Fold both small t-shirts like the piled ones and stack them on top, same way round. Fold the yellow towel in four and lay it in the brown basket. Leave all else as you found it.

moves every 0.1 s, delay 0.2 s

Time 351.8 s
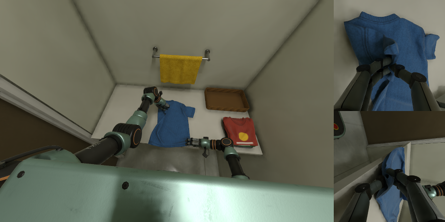C557 R535689307413544521457410511000t500494646i512501646m488506648e574629224 L498684375538592512590466472000t500508645i512497646m488497647e458611292 E505557

L507504499502504497500
L504501498501502498500
L501500498
hold
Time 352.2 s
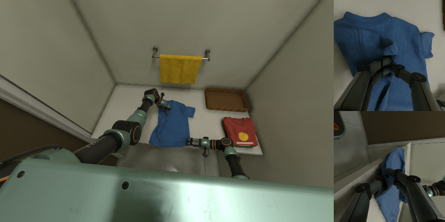C557 R535689307413544521457410511000t500494646i512501646m488506648e574629224 L502687375545589512585461465000t500508645i512497646m488497647e458609294 E505557

hold
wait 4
L500500499500501500500
L500501499
L501502499500502499500
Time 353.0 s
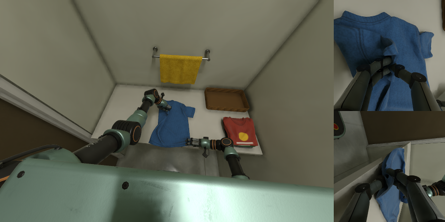C557 R535689307413544521457410511000t500494646i512501646m488506648e574629224 L502687375545588512585461465000t500508645i512497646m488497647e458609295 E505557

L501503499
L501503499500502499500
L501504499500502499500
L501502500501502499500
